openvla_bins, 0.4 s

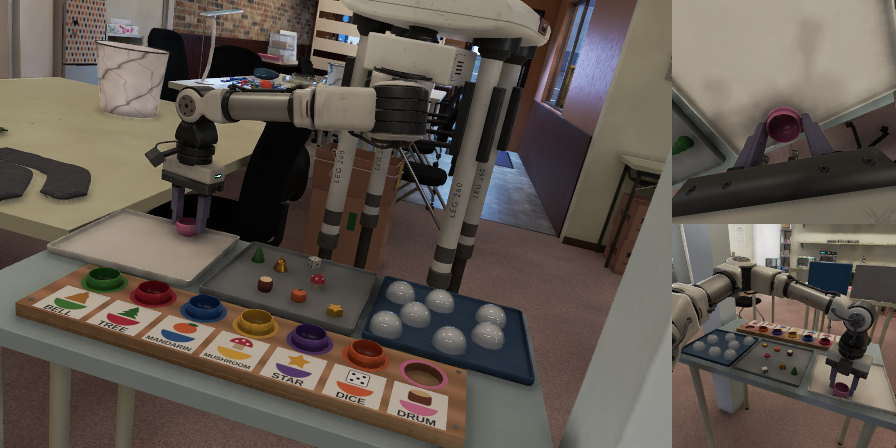R -281 -4 1055, -17 93 32, -88 -29 38, 47. Base. Camera 411, 17 -93 -32

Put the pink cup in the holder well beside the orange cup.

137 115 118 128 128 128 105 128 128 128
